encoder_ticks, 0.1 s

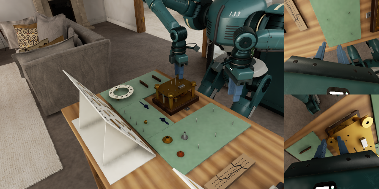R joints 121 18 -123 118 -71 59 105, 348 -51 100, 0 0 -100, 32 95 0, 34. L joints 113 66 -105 117 -79 91 -162, 394 286 170, 0 -1 -100, -52 -85 0, 34. Torso joints 348. Base. Camera 976 634 621, -42 -72 -56, -82 56 -10
3419,2253,653,3392,1236,2717,3241,34,3333,2797,856,3377,1151,3085,208,34,348,0,0,2048

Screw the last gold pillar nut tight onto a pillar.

3387,2269,684,3392,1206,2750,2938,34,3332,2797,855,3378,1149,3084,208,34,349,0,0,2048
